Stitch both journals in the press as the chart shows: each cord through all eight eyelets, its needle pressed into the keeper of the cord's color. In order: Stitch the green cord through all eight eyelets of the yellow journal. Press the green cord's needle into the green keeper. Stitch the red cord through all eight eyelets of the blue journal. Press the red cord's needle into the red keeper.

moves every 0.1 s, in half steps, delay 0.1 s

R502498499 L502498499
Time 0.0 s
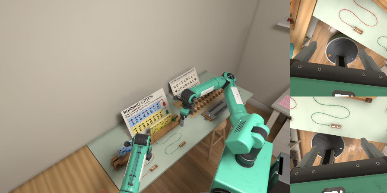C541 R551752475500600500552500586110e628712525 L481757397500600500551500586110e466712306

R502496499 L502496499
R502488499e497490500 L502488499e498490501
R500476497e497478500 L500476497e498478501
R502466496e497466500 L502466496e498468501
R503458497e497460500 L503458497e498462501
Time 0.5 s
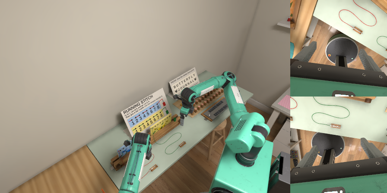C541 R551750475500600500552500586110e628709525 L481754397500600499551500586110e466710306

R502448499e497456500 L502450499e500456503
R502448499e494458500 L502448499e500458503
R500450497e494456500 L502450499e500458503
R502456499e497458500 L502456499e500460503
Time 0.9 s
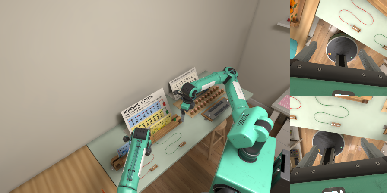C541 R551739475500600500552500586110e628700525 L481744397500600499551500586110e467700306

R502460499e497462500 L502460499e498462501
R503460497e497462500 L502460499e498462501
R503458497e497460500 L503458497e498462501
R502456499e497458500 L502456496e498460501
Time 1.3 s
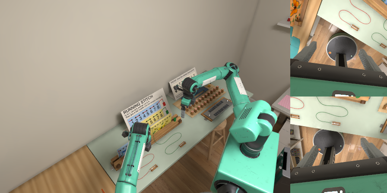C541 R551730475500600500552500586110e628691525 L481734397500600499551500586110e467691306

R502456499e497458500 L500456497e498458501
R500456497e497456500 L502456499e500458503
R502460496e497462500 L502460499e500462503
R502462499e496466501 L502464499e498466501
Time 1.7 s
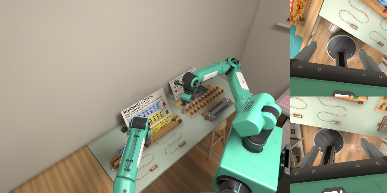C541 R551721475500600500552500586110e628681525 L481725397500600499551500586110e467682306

R502460499e496462501 L502460499e498462501
R502454499e497456500 L503454497e498458501
R503456497e497456500 L502456496e498458501
R503454497e497456500 L502454496e500458503
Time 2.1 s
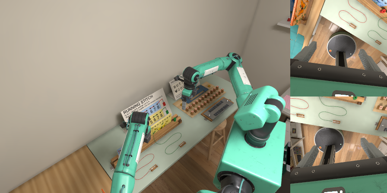C541 R551712475500600500552500586110e628672525 L481716397500600499551500586110e467673306

R500456497e496458501 L502456499e500458503
R500462497e496460501 L502462499e500460503
R502472499e497466500 L502474499e498470501
R503482497e498480501 L502484499e498484501
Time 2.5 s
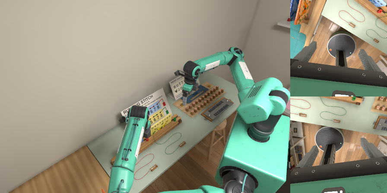C541 R551703475500600500552500586110e628663525 L481707397500600499551500586110e467663306

hold
hold
hold
L502496496
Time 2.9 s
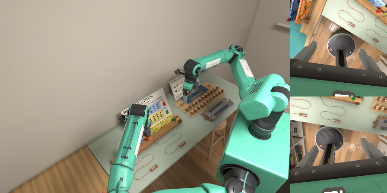C541 R551701475500600500552500586110e628661525 L481706397500600499551500586110e466661306

hold
B501501497
B506505487
B514511471
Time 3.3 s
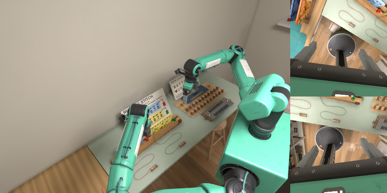C541 R552701475500600500552500585110e629661525 L481705398500600499552500586110e466661306

B522516455
B528520443
B532523436
B532523435
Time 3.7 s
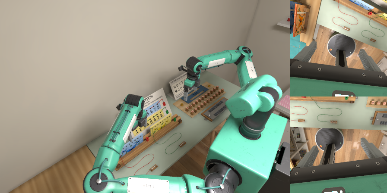C541 R555701482500600500564500577110e638661521 L474706416500600499564500577110e449661325

B530521439
R507496496 B526518447
B519514460
B510508478
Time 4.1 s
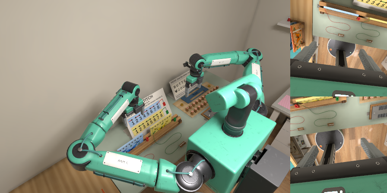C541 R561701489500600500577500564110e650661512 L470706438500600499576500565110e428661354

hold
hold
hold
hold
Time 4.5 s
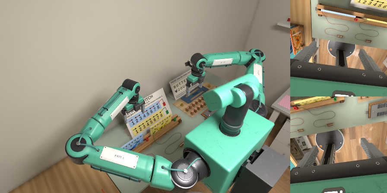C541 R563701490500600500578500562110e653660510 L471705440500600499578500563110e425661360

hold
hold
hold
hold
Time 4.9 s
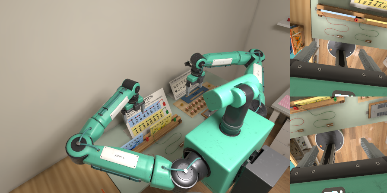C541 R562701490500600500578500563110e652661510 L470706441500600499578500563110e425661360

hold
hold
R500504500498500501460 L507508502500504500460
R498512501497500503460 L518520506500510500460
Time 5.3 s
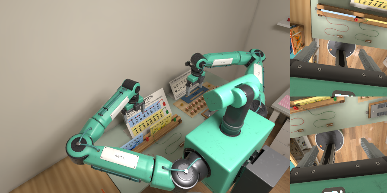C541 R563701490500600500578500563110e652661510 L470705441500600499578500563108e425661360

R501522504495500507460 L533536511500520500460
R502530506492500509460 L547552515500528500460
R504534507491500511460 L557562520500532500460
R501538507492500512470 L561566522500534500475
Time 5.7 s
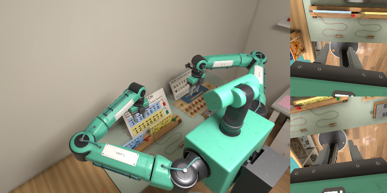C541 R563707492494600495578508562037e656664509 L478715444500600499587501549036e426665366

R501540507492500512500 L561568522502536499500
R501538507491500511500 L559566520503536500500e517528554
R499536508489500512500 L559566520501536502500
R499538508490500513500 L559568520500536500500
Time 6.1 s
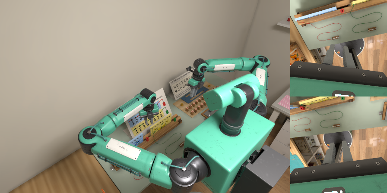C541 R563716494486598488577519561018e662671508 L492730449499600500597501523022e429672379

R501540507492500512500 L561570522502534499500
R501538507492500512500 L559568520502534499500
R498536507491500511500 L558566519500536500500
R500536506491500511500 L559566520500536500500
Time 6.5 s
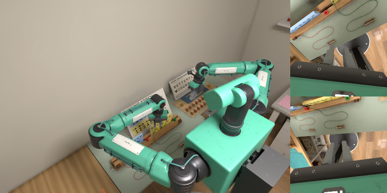C541 R563725497477595481574530560018e668676505 L505746454500600499600500496022e435680391

R500536506492500512500 L561568522502536499500e541538554
R499536508492500512500 L559568520502534499500e540534550
R501536507491500511500 L559568520502534499500
R501538507491500511500e512512495 L561572522502536499500
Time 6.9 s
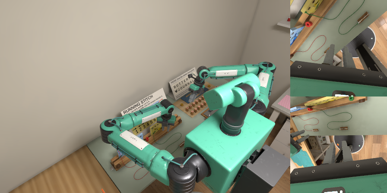C541 R563734499469591474571541558018e672679502 L519762459500600499595500469022e444688403

R499538508491500511500e507504496 L562570523503534500500
R499540508492500512500 L564572522503532500500
R499542508492500512500 L564572522500532500500
R501544510491500511500 L565572523500530500500
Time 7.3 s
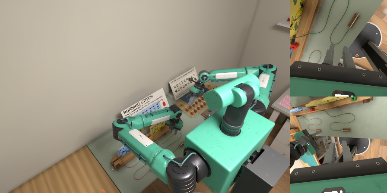C541 R563743502461586468567551555018e674681501 L533778465500600499584500445022e456698414

R501542510492500509500 L564572522503528500500
R501540510494500508500 L562572520502526499500
R501538507494500508500 L559566520502522499500e567538529
R501532507495502507500 L550556518503518500500
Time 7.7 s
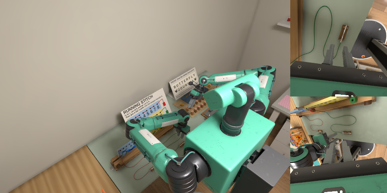C541 R563753505455581463563558551018e675685501 L547795470500600499570499429022e471709421

R501522504497502505500 L537540513503514500500
R500512500 L524524506500510500500
R499504498 L508510501
hold
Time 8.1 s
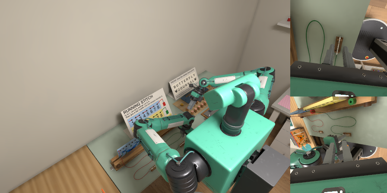C541 R563758506452579461561562550018e675687501 L554803473500600499563500422022e481714425

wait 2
R500498497
hold
R499496496 L499496496
hold
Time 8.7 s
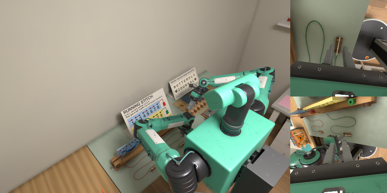C541 R563758506452579461561562550018e675687501 L554803473500600500563500422022e481715425

R499496496
L500498497
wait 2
L498506494502500499494
L496514493
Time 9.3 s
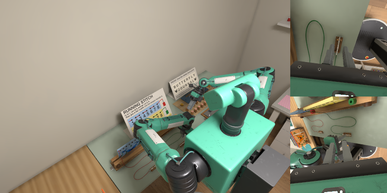C541 R563758506452579461561562550018e675687501 L554803473500600500563500422022e481715425

L492528488
L490538488
L491540489
L495538491
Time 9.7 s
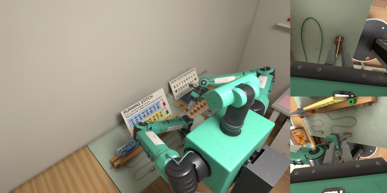C541 R563758506452579461561562550018e675687501 L553810471500600500563500422016e481718423

L496530495
L499518498
L500506497
L500500497
